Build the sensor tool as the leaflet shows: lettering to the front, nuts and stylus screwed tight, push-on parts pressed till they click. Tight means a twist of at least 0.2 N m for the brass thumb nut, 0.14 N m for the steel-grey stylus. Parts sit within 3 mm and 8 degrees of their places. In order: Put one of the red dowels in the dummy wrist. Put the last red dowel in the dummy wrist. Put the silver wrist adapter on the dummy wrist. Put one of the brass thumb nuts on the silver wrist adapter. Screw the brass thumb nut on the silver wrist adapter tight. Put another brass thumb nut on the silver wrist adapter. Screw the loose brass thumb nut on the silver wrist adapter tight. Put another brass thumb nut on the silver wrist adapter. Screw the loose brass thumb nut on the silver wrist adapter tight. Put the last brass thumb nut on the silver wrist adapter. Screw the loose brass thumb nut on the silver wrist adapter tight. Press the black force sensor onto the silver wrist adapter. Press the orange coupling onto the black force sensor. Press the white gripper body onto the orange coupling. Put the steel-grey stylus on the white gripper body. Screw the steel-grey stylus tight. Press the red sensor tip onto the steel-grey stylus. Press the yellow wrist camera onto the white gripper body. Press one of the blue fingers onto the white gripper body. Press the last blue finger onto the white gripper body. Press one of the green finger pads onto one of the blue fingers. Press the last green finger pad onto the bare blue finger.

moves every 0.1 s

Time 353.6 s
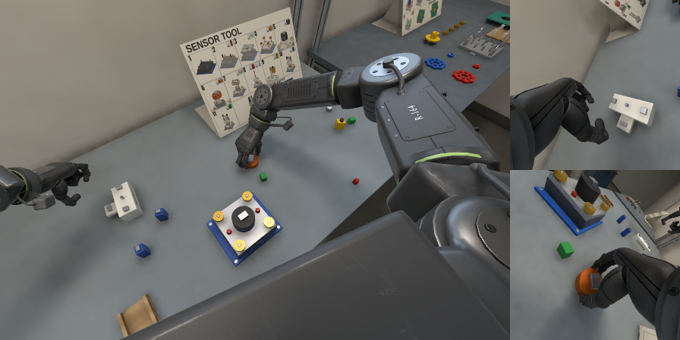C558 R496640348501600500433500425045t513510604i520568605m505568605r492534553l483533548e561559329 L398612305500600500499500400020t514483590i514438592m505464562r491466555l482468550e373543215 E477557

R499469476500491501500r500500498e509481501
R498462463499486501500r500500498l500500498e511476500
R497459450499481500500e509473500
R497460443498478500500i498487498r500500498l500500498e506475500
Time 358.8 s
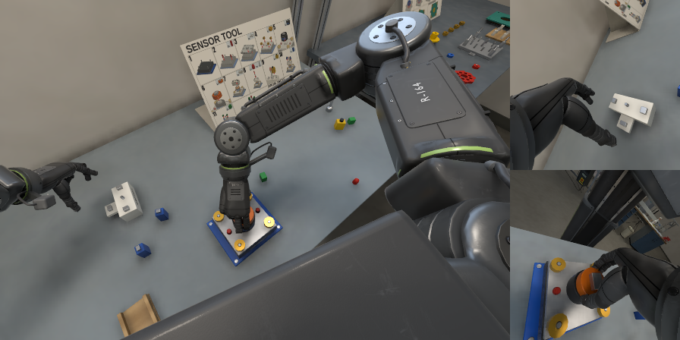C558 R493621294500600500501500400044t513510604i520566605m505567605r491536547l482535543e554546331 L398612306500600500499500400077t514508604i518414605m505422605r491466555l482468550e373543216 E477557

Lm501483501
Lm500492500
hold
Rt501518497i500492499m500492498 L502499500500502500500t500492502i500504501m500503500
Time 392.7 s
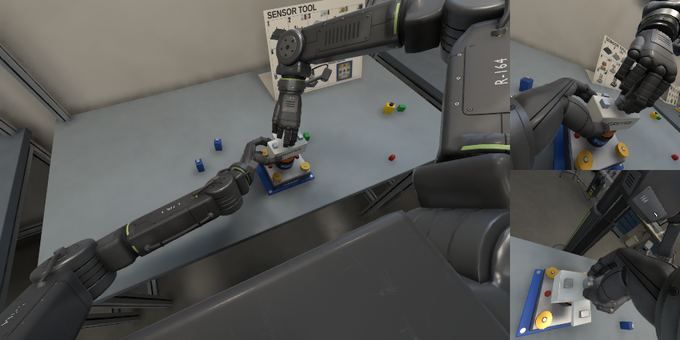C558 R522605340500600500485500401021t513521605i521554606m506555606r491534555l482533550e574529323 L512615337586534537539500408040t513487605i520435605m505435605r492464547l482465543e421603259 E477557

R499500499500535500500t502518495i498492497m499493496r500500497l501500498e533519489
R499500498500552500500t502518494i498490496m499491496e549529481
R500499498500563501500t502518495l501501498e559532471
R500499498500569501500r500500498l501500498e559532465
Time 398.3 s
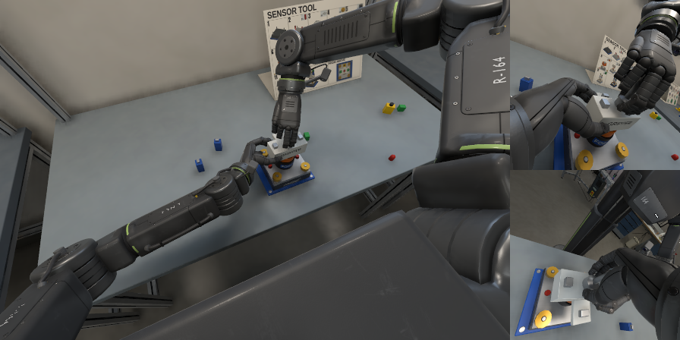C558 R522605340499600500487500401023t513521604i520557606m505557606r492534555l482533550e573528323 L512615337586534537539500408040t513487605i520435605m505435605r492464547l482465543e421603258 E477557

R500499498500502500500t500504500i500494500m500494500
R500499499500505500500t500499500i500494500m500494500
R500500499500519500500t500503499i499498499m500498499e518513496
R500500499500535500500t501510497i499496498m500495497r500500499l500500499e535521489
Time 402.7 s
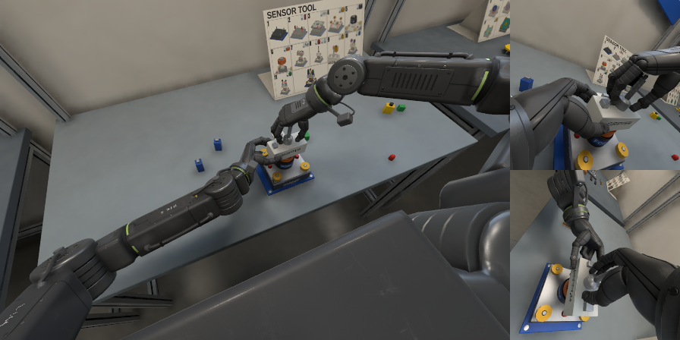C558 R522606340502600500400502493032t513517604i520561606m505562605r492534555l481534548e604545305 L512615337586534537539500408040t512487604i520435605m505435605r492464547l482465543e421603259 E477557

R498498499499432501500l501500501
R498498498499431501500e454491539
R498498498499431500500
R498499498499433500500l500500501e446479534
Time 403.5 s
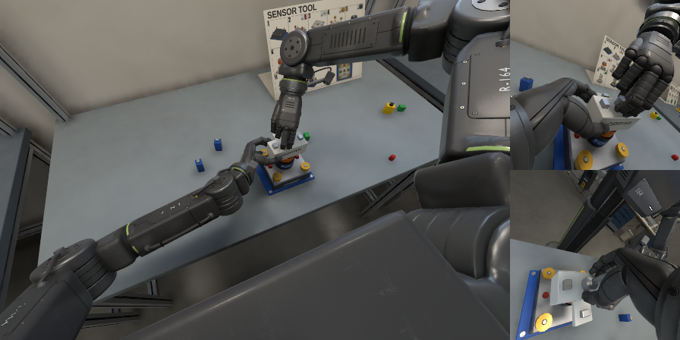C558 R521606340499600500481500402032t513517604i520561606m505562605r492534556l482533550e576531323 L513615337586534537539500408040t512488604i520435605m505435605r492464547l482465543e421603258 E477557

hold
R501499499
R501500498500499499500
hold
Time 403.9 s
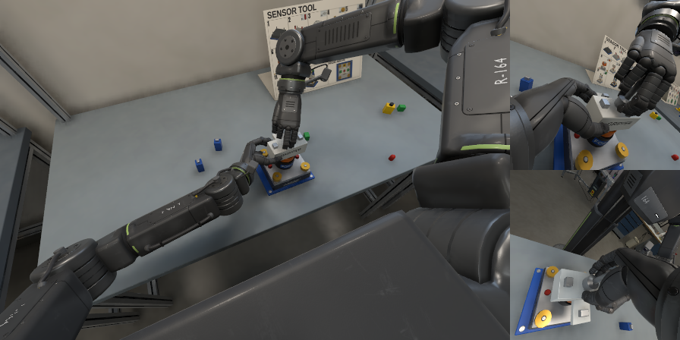C558 R521605340499600500487500401032t513517604i520561606m505562605r492534556l482533550e573528323 L512615337586534537539500408040t512487604i520435605m505435605r492464547l482465543e421603258 E477557

Rt500502500i500496500m501498500
Rt500505500i500493500m501495500
R500499499500501500500
Rt500504500i500493499m500495500
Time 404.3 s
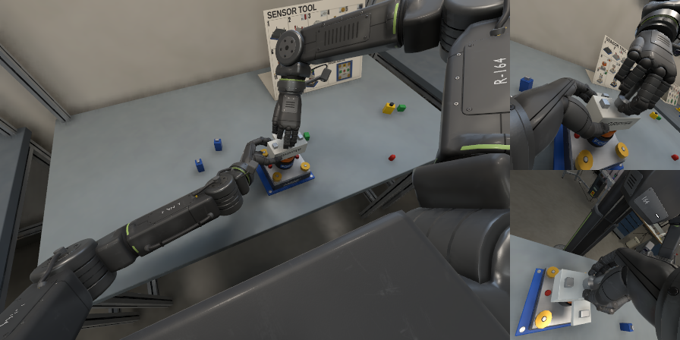C558 R522606340499600500488500401026t513519604i520557606m506559605r492534556l482533550e573528323 L512615337586534537539500408040t512487604i520435605m505435605r492464547l482465543e421603258 E477557

Rt500504500i500493499m500495500
R500499499500502500500t500504500i500498499m500495500
R500500499500504499500t500501499i499498499m500499499
R500500499500517500500t501508498i499495498m499496498r500500499l500500499e515509496
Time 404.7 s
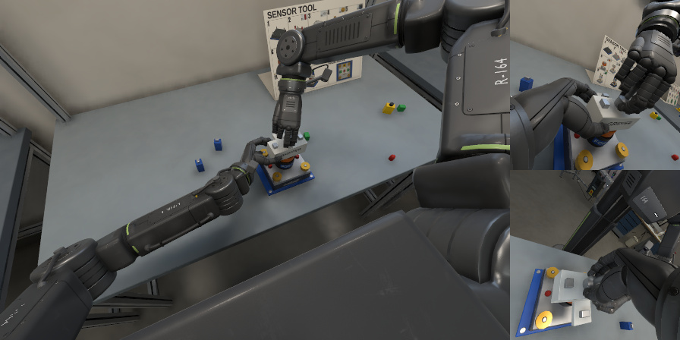C558 R522605340499600500485500401020t513522605i520554605m506555606r492534556l482533550e574529323 L512615337586534537539500408040t512487604i520435605m505435605r492464547l482465543e421603259 E477557

R500500498500533500500t501514496i498491498m499493497r500500497l501500498e531517490
R500499498501551500500t501513497i499492498e549528481
R500499498500562500500l501500498e557534473
R500499499500569501500t502513496i499492497m500493497r500500498l501500498e560534465
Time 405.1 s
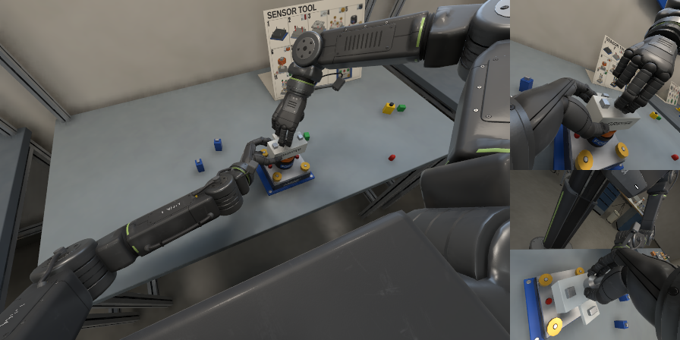C558 R522606340501600501445501417018t512523604i520553605m505555605r492534553l483533548e586535319 L512615337586534537539500408040t512487604i520435605m505435605r492464547l482465543e421603258 E477557

R500499499500571501500t503515495i499491497m500492497r500500498
R500499499500570501500t503516495i498491497r500500498l500500498
R499499499500568502500m500491496r500500498l500500498e540517463
R499499499501563502500t504514496r500500498
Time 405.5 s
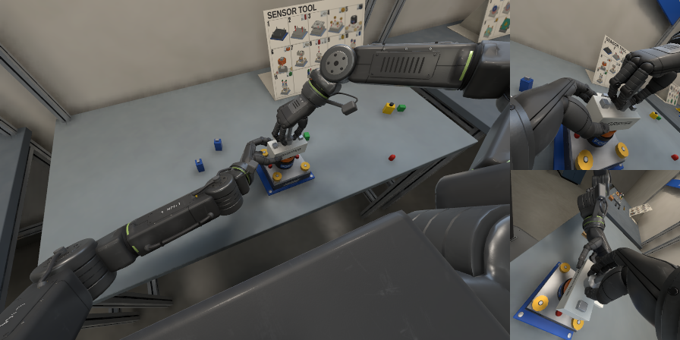C558 R522606340502600500403502477017t512525604i520553605m505556605r492534551l483533546e602542307 L513615337586534537539500408040t512487604i520435605m505435605r492464547l482465543e421603259 E477557

R500499499501558502500
R500498499501552502500r500500498l500501498
R500498499501550501500
R499498499501550501500
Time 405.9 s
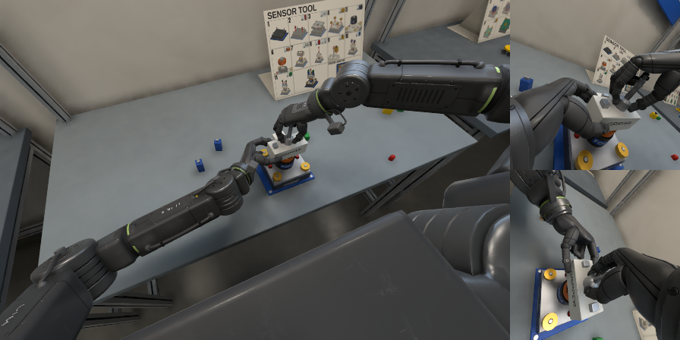C558 R522606340501600500405501530018t513525604i520554605m506555605r492533549l482533544e608546300 L513615337586534537539500408040t512487604i520435605m505435605r492464547l482465543e421603259 E477557

R499499499501552501500
R499499499501557501500t501514496i498488496m499491497r500501499l500501499 Lt504464487
R499499499501561501500
R499498499502558501500e475491529
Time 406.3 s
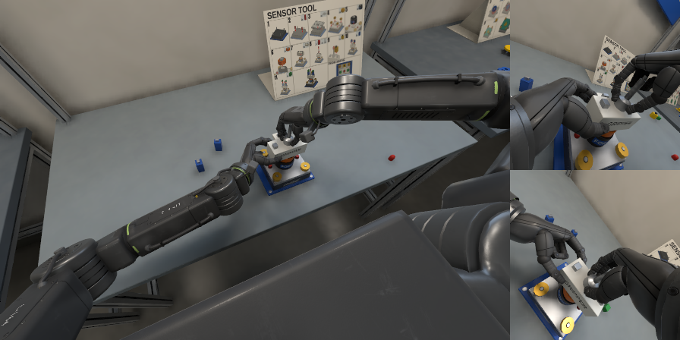C558 R522606340501600499436501577017t513525604i520554605m505555605r492534548l482534543e606546302 L512615337586534537539500408040t512487604i520435605m505435605r492464547l482465543e421603259 E477557

R500498499502551501500
R500498499502535500500r499501499l500501500e477488524
hold
R500498499501508499500t501512496i498491497m500494498
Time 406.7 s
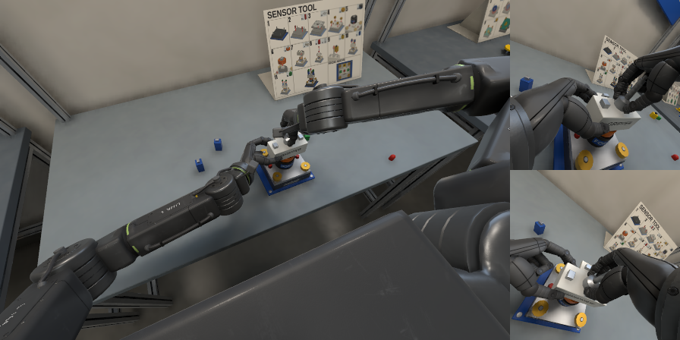C558 R522606340499600500484500599017t513524604i521553605m505554605r491535547l482535543e600543309 L513614337586534537539500408040t513488604i520435605m505435605r492464547l482465543e421603258 E477557

Rt501511497i498492498m500495498r500501500
Rt501513496i498491497m500494498
Rt502515496i498490497
Rt501513496i498492497
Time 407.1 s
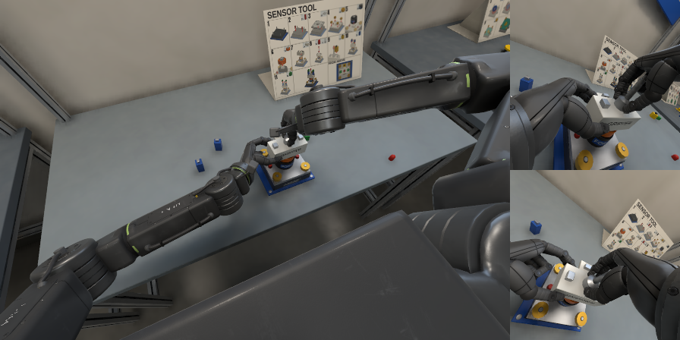C558 R522606340500600500486500599018t513524604i520553605m505554605r491536547l482535543e599542310 L513615337586534537539500408040t513488604i520435605m505435605r492464547l482465543e421603258 E477557

Rt500505499i499497499m500498499
Rt500499500i500501500m500501500
R500499499500498500500t500499500i500501500
R500499499500496500500t500498500i500502500m500502500
R500499498500483500500t500498500i500502500m500503500
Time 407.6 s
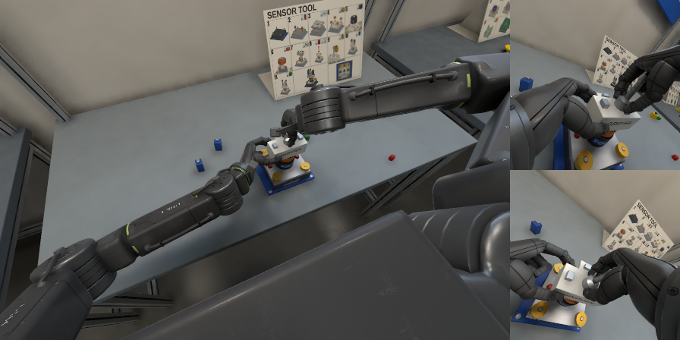C558 R522606340500600500486500599021t513522604i520555606m505555605r492536547l482536543e599542310 L512615337586534537539500408040t513487604i520435605m505435605r492464547l482465543e421603259 E477557

R500499498500468500500t500495500i500506500m500505500r500499501l500500501
R500500498500453500500i500506500r500498503l500498502
R500500498500444500500t500497500r500498505l501497503
R500499499501442500500m501502500r500500504l500499503
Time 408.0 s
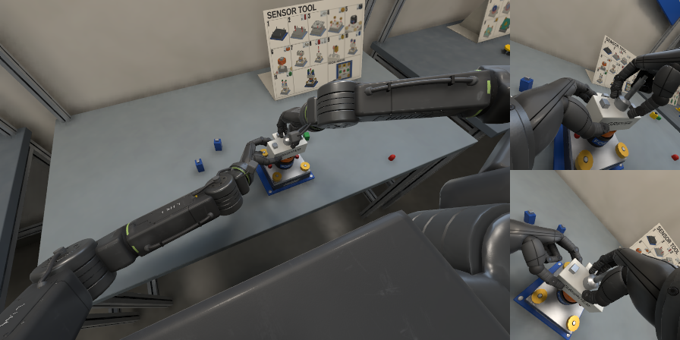C558 R522606340501600499454501589030t513518604i520561606m505560605r492534549l482534544e606545303 L512615337586534537539500408040t513487604i520435605m505435605r492464547l482465543e421603259 E477557

R500498500501443501500r500500503l500500502
R500497500501446502500l500500502
R499498500501447502500r500500502
R499498500500446502500
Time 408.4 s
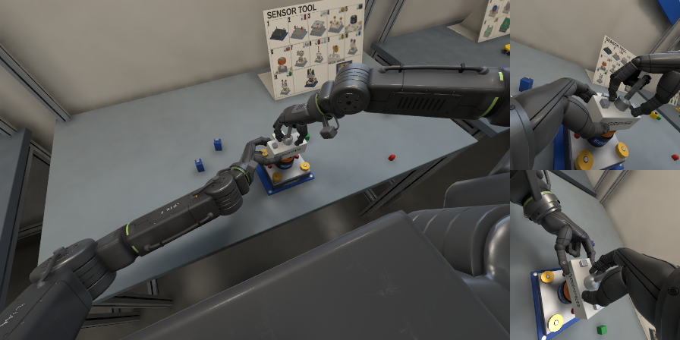C558 R522606340501600500408501539032t513517604i520562606m506562605r492534553l482533547e608546300 L512615337586534537539500408040t513487604i520435605m505435605r492464547l482465543e421603259 E477557

R498498500500443501500r500500502l500500501
R498497500500439501500l500500501
R498498499500435501500l500500501
R498498498500432501500r500500501l500500501e463494536
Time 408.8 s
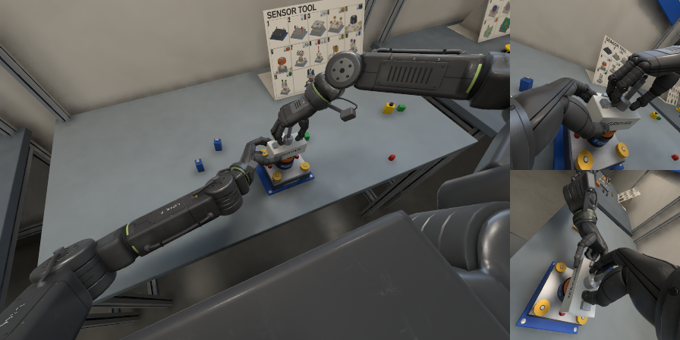C558 R522606340501600501403502477032t513517604i520562606m506562605r492534555l482533548e602544307 L512615337586534537539500408040t513487604i520435605m505435605r492464547l482465543e421603258 E477557

R498498498499431501500l501500501e456491538
R498498498499431501500
R498499498499433500500l501500501e446480535
R498499498499440500500e442465530
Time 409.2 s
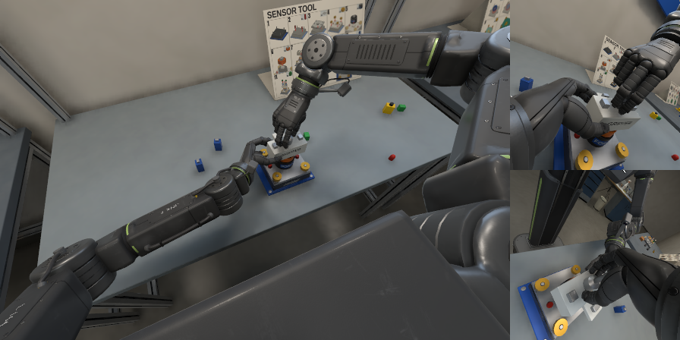C558 R522606340499600501436500423032t513517604i520562606m506562605r492534555l482533549e589542318 L512614337586534537539500408040t513487604i520435605m505435605r492464547l482465543e421603258 E477557

R499498499500449499500e441453523
R501497500501465498500e454457513
hold
hold
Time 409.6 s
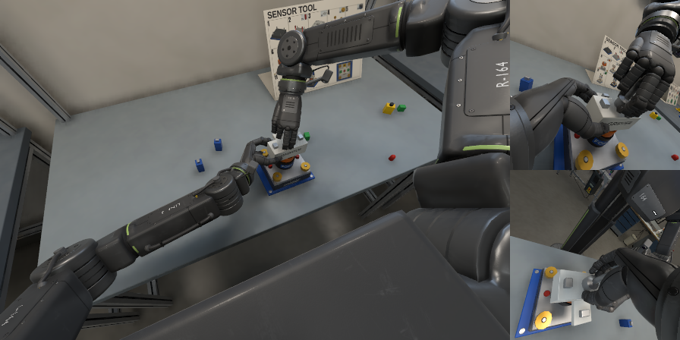C558 R521606340499600500484500401032t513517604i520562606m506562605r492534555l482533550e574529323 L513615337586534537539500408040t513488604i520435605m505435605r492464547l482465543e421603258 E477557

R501499499
hold
hold
R500499498500500500500t500501500i500497500m500498500
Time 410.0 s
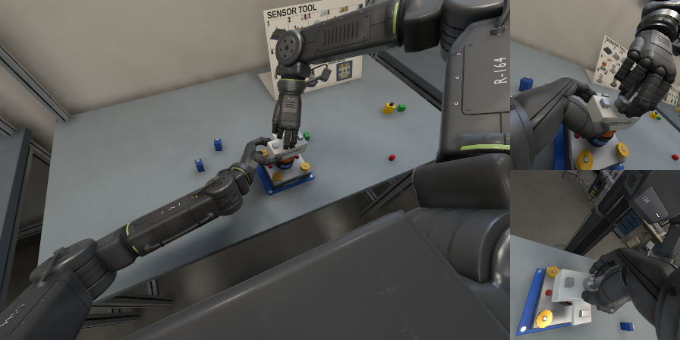C558 R522606340500600501487501401032t513517604i520562606m506562605r492534555l482533550e573528323 L512615337586534537539500408040t513487604i520435605m505435605r492464547l482465543e421603258 E477557

R500500498t500505500i500494500m500495500
R500500499500501500500
Ri500494500m500495500
R499499499500502500500t500504500i500494500m500495500
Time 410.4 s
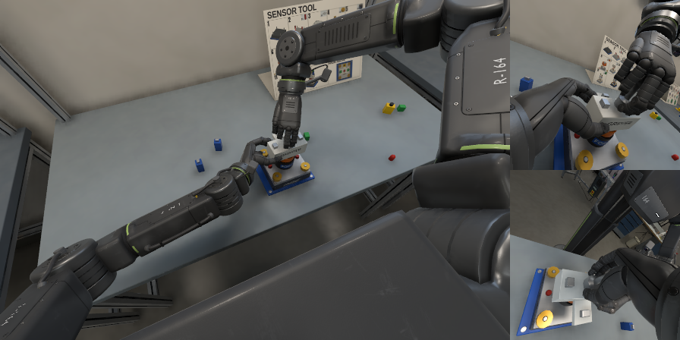C558 R522606340500600500487500401023t513521604i520557606m506557605r492534555l482533550e573528323 L512615337586534537539500408040t513487604i520435605m505435605r492464547l482465543e421603258 E477557

R499499498500505500500i500494500m500497500
R499499498500519500500t500504500i499499499m500500499e518511495
R499499498500535500500t500505499i499496499m499497499e534520489
R500500498500552500500t501512497i498493498m499493498r500500497l500500498e551531480
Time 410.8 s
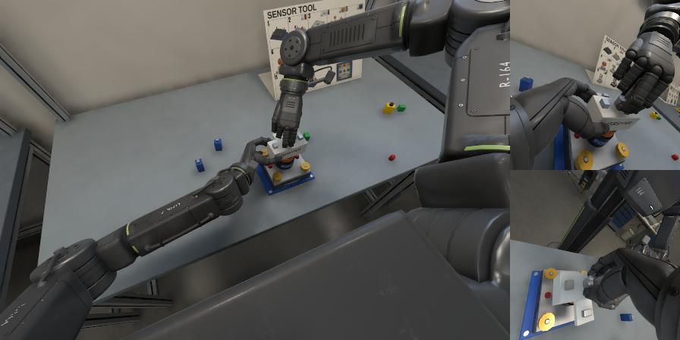C558 R522606340500600500472500404020t513522605i520554606m506556605r492534555l482533550e578531322 L513615337586534537539500408040t513487604i520435605m505435605r492464547l482465543e421603258 E477557

R500499498500563501500i499492498m499493498e558534472
R500499498500569501500t502513496i499492497m500493497e559532465 Lt503464488
R500499499500571501500t503515495i499491497m500493497r500500498l501500498
R500499499500570501500t503517495i498491497m500492497r500500498
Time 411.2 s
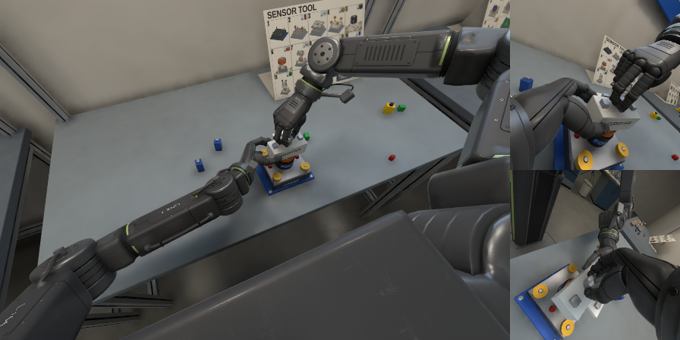C558 R522606340501600500422501437018t512523604i521553605m505555605r492534553l482533548e595540313 L512615337586534537539500408040t513487604i520435605m505435605r492464547l482465543e421603258 E477557

R500498499501567502500t504516495r500500498l501500498e539516463
R500498499501562502500i497490497r500500498l500500498
R500498499501557502500t503515495r500500498
R499499499501552502500
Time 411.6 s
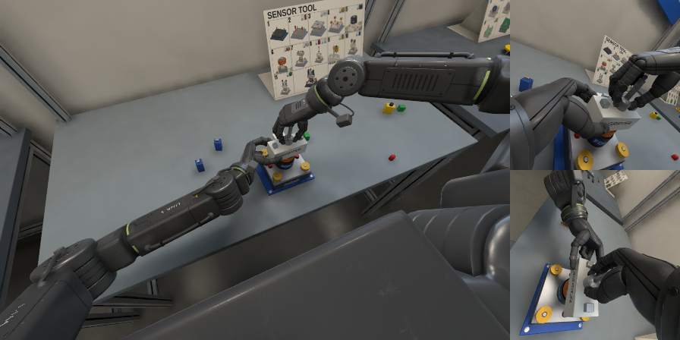C558 R522606340501600500400501504017t513525604i520554606m505555605r492534551l483533545e606544302 L513615337586534537539500408040t513487604i520435605m505435605r492464547l482465543e421603259 E477557

R499499498501549502500i498488496r500500498l500501498
R499498498501550501500
R499498499501552501500
R499499499501557501500
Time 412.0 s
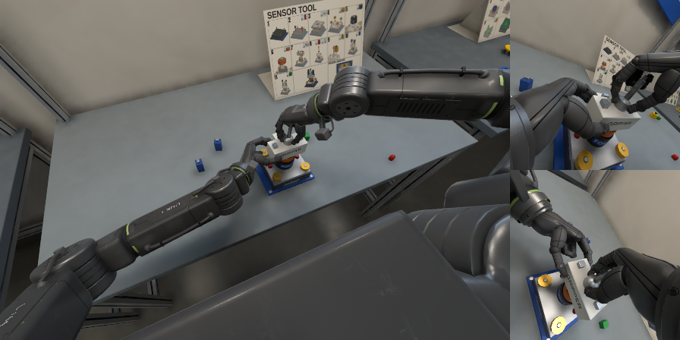C558 R522606340501600499421501561017t512525604i521554606m505555605r492534548l482534543e608546299 L512615337586534537539500408040t513488604i520435605m505435605r492464547l482465543e421603259 E477557

R499498499501561501500r500501499l500501499
R499498499502558501500e472490531
R499498500502550500500
R499498500502534500500
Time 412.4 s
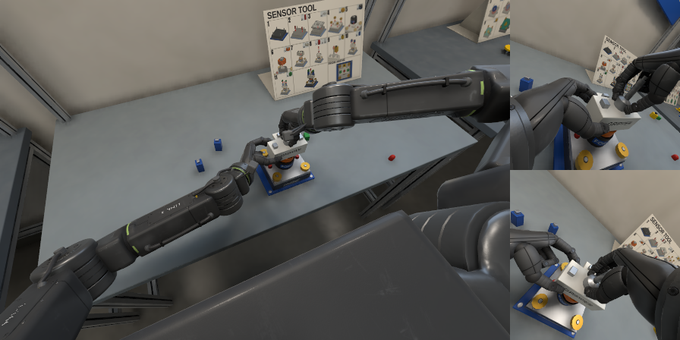C558 R522606340499600499471500596017t512524604i521554606m505555605r492534547l482535543e602544307 L512615337586534537539500408040t513488604i520435605m505435605r492464547l482465543e421603258 E477557

R500498499r499501500
hold
hold
hold
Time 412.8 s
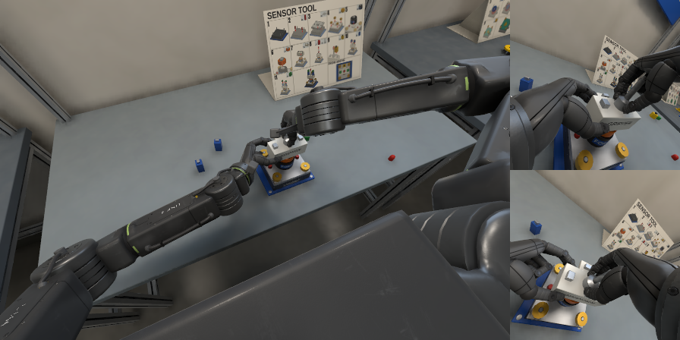C558 R522606340499600500486499599017t513524604i521553606m505554605r491535547l482535543e599543310 L512615337586534537539500408040t513488604i520435605m505435605r492464547l482465543e421603258 E477557

hold
Rt502512497i498492498m500495498
R500498499500499499500t501504499i499497499m500498499
R500498499500498499500t500499500i500501500m500501500
R500499499500495500500t500499500i500501500m500501500
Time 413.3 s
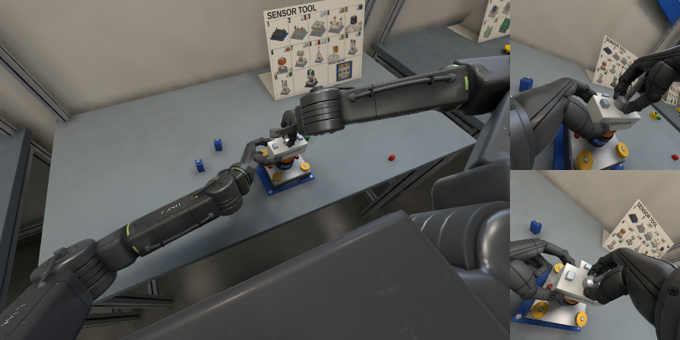C558 R522606340500600500486500599019t513523604i520554606m505555605r491535547l482535543e599543310 L512615337586534537539500408040t513488604i520435605m505435605r492464547l482465543e421603258 E477557

R500499498500482500500t500499500i500502500m500502500
R500499498500466500500t500498500i500502500m500503500
R500499498500452500500t500495500i500507500m500506500r500500501l500499501
R500499498500443500500t500495500r500500503
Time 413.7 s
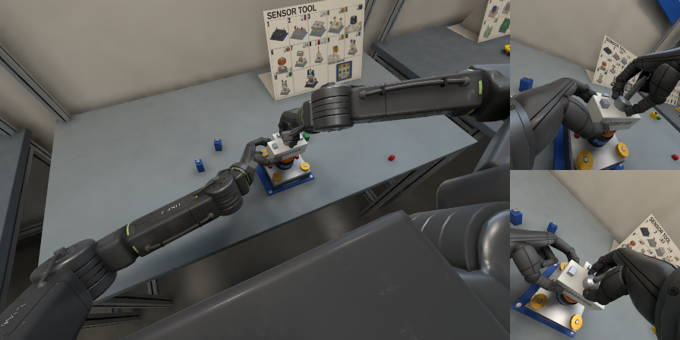C558 R522606340501600499459501591025t513520604i521557606m505558605r491535548l482535543e604545305 L512615337586534537539500408040t513487604i520435605m505435605r492464547l482465543e421603258 E477557

R500499499500442501500t500497500r500499503l500499503
R500498500501443501500i499501499r500499506l500499503
R500498500501446502500l501499505
R499498500501448502500
